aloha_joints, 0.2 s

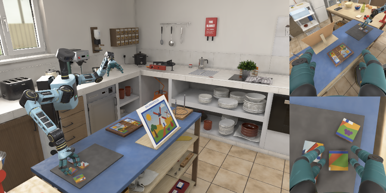R joints 68 136 -109 101 -73 30 -101, 145 -683 39, 33 -23 -91, -57 -82 0, 62, tips 19 -39 131, 19 39 131, -19 40 131, -19 -40 131. L joints 77 39 -31 100 -73 89 -116, 464 84 436, 15 -80 -58, -99 -9 -13, 112, tips 19 66 131, 19 -66 131, -19 -66 131, -19 66 131. Torso joints 727. Base. Camera 389 -1820 848, 17 93 -32, 98 -18 -2
[1.337, 0.686, -0.539, 1.744, -1.273, 1.558, -2.018, 1.00, 0.019, 0.066, 0.131, 0.019, -0.066, 0.131, -0.019, -0.066, 0.131, -0.019, 0.066, 0.131, 1.183, 2.374, -1.897, 1.764, -1.274, 0.528, -1.756, 0.55, 0.019, -0.039, 0.131, 0.019, 0.039, 0.131, -0.019, 0.040, 0.131, -0.019, -0.040, 0.131, 0.727, 0.000, 0.000, 0.000]

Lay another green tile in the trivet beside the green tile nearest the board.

[1.337, 0.686, -0.539, 1.744, -1.273, 1.558, -2.018, 1.00, 0.019, 0.066, 0.131, 0.019, -0.066, 0.131, -0.019, -0.066, 0.131, -0.019, 0.066, 0.131, 1.190, 2.359, -1.923, 1.754, -1.279, 0.507, -1.755, 0.56, 0.019, -0.039, 0.131, 0.019, 0.039, 0.131, -0.019, 0.039, 0.131, -0.019, -0.041, 0.131, 0.727, 0.000, 0.000, 0.000]
